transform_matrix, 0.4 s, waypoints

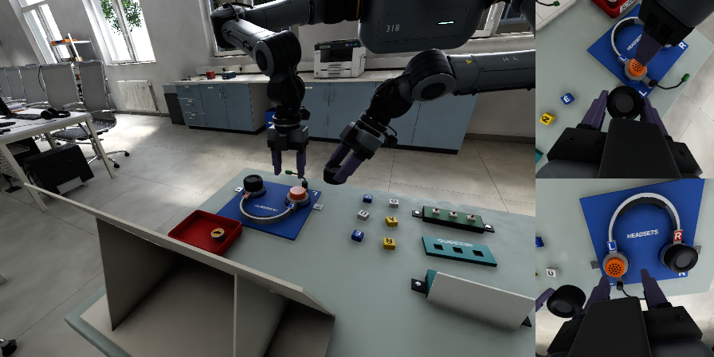R 423 -328 102, 1 0 -100, -17 -99 0, 56. L 416 -206 105, 20 -54 -82, -94 -35 0, 58. Base. Camera 992 -205 412, -83 -27 -49, -26 96 -8
right matrix: 0.985 -0.172 0.008 0.423 -0.172 -0.985 0.003 -0.328 0.007 -0.004 -1.000 0.102; gripper: 0.056
left matrix: 0.288 -0.937 0.199 0.416 -0.768 -0.350 -0.536 -0.206 0.572 0.001 -0.820 0.105; gripper: 0.058
base: 0.000 0.000 0.000

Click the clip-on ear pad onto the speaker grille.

right matrix: 0.985 -0.171 0.002 0.399 -0.171 -0.985 0.003 -0.413 0.001 -0.003 -1.000 0.120; gripper: 0.094
left matrix: 0.289 -0.936 0.199 0.425 -0.768 -0.351 -0.536 -0.285 0.572 0.002 -0.820 0.115; gripper: 0.048
base: 0.000 0.000 0.001
